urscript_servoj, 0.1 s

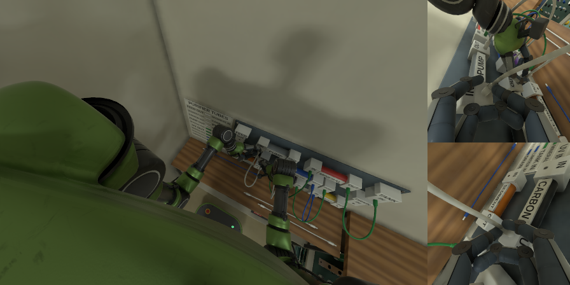R joints -15 -5 108 -3 -102 -31, 481 -75 999, 48 43 -77, 51 58 64, 0, tips 0 -2 142, 12 13 143, -12 -21 98. L joints -9 -4 114 33 -102 -34, 470 -5 1108, 40 -84 -38, -48 16 -86, 0, tips 0 -3 139, 12 -33 147, -12 21 98. Torso joints 806. Base. Camera 80 33 1795, 44 24 -87, 49 -87 0
servoj([-0.2659, -0.0848, 1.8892, -0.0548, -1.7840, -0.5478]) # right
rq_move(255) # right
set_thumb([0.000, -0.002, 0.142]) # right
set_index([0.012, 0.013, 0.143]) # right
set_middle([-0.012, -0.021, 0.098]) # right
servoj([-0.1502, -0.0771, 1.9938, 0.5727, -1.7862, -0.5851]) # left
rq_move(255) # left
set_thumb([0.000, -0.003, 0.139]) # left
set_index([0.012, -0.033, 0.147]) # left
set_middle([-0.012, 0.021, 0.098]) # left
set_torso([0.806])
set_base([0.000, 0.000, 0.0000])

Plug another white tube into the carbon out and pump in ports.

servoj([-0.2652, -0.0861, 1.8937, -0.0576, -1.7708, -0.5268]) # right
set_thumb([0.000, 0.026, 0.121]) # right
set_index([0.012, -0.012, 0.130]) # right
set_middle([-0.012, -0.022, 0.098]) # right
servoj([-0.1492, -0.0692, 1.9820, 0.5731, -1.7858, -0.5866]) # left
set_thumb([0.000, -0.004, 0.138]) # left
set_index([0.012, -0.034, 0.147]) # left
set_middle([-0.012, 0.022, 0.098]) # left
set_base([0.000, 0.000, 0.0001])
